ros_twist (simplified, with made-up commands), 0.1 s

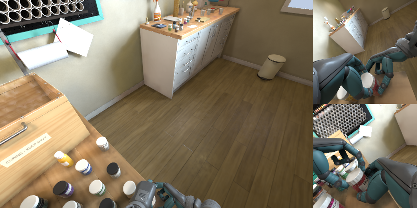R 336 -28 30, -2 93 -37, 100 1 -1, 40, tips 16 18 124, 23 74 125, 7 74 125, -10 42 56. L 336 -22 75, 1 0 -100, -86 51 -1, 40, tips 15 -19 124, 24 -74 125, 6 -74 125, -10 -44 55. Base. Camera 238 -22 677, 67 -19 -71, -28 -96 0

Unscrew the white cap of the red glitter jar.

right_twist: {linear: {x: 0.000, y: 0.000, z: 0.000}, angular: {x: 0.00, y: 0.00, z: 0.00}}
right_gripper: {position: 0.026}
right_thumb: {thumb_x: 0.000, thumb_y: 0.000, thumb_z: 0.000}
right_index: {index_x: 0.000, index_y: 0.000, index_z: 0.000}
right_middle: {middle_x: 0.000, middle_y: 0.000, middle_z: 0.000}
right_ring: {ring_x: 0.000, ring_y: 0.000, ring_z: 0.000}
left_twist: {linear: {x: 0.000, y: 0.000, z: 0.000}, angular: {x: 0.00, y: 0.00, z: 0.00}}
left_gripper: {position: 0.025}
left_thumb: {thumb_x: 0.000, thumb_y: 0.000, thumb_z: 0.000}
left_index: {index_x: 0.000, index_y: 0.000, index_z: 0.000}
left_middle: {middle_x: 0.000, middle_y: 0.000, middle_z: 0.000}
left_ring: {ring_x: 0.000, ring_y: 0.000, ring_z: 0.000}
cmd_vel: {linear: {x: 0.000, y: 0.000}, angular: {z: 0.00}}
